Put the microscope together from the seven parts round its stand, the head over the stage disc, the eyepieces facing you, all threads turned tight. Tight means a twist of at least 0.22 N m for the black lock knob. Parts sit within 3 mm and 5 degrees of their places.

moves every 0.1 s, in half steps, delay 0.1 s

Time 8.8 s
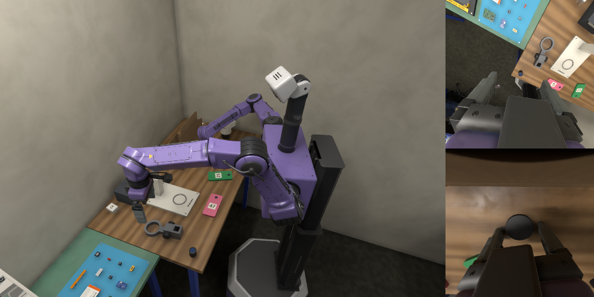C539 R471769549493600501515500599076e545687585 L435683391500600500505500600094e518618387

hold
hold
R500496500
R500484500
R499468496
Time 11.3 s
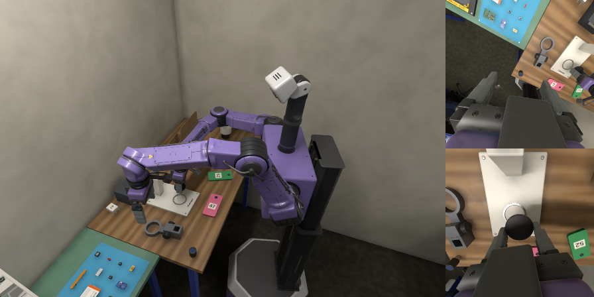C539 R448748471493600502517499599056e493687542 L435683390500600500505500600094e518618387

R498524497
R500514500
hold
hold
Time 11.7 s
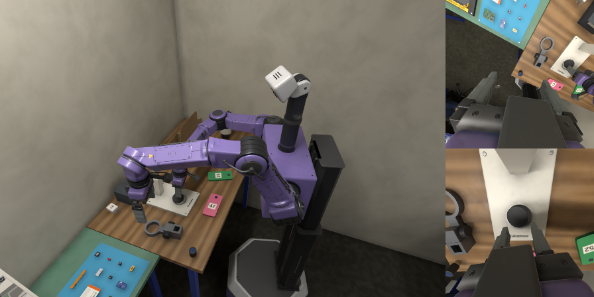C539 R447752470493600501517500598046e493689541 L435683391500600500505500600094e518617387

hold
R497506499500498500530
R493516500500496500500
R488526501500492500500
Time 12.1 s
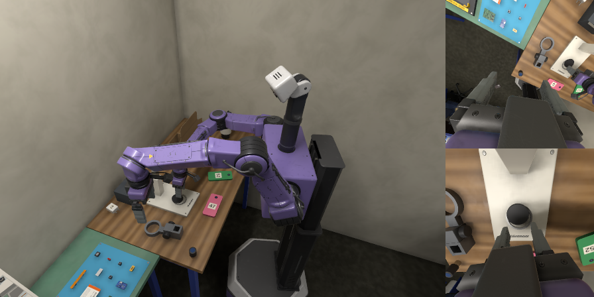C539 R447752470493600501517500599067e493689541 L435683391500600500505500600094e518617387

R486536500500492500500
R487542502500492500500
R489546502e502528492
R493542500e503528493
